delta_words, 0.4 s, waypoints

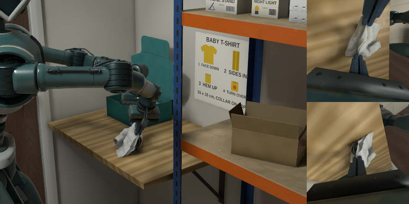R -66 662 1643, -24 89 38, -95 -14 -28, 2. L -87 661 1741, -12 99 -12, -97 -15 -21, 2. Base. Camera 754, 0 31 95, 100 1 0

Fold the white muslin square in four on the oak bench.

R right 21 down 16 away 5 tipright 1 close 2 L right 22 down 16 away 5 tipright 1 close 1 B500500500
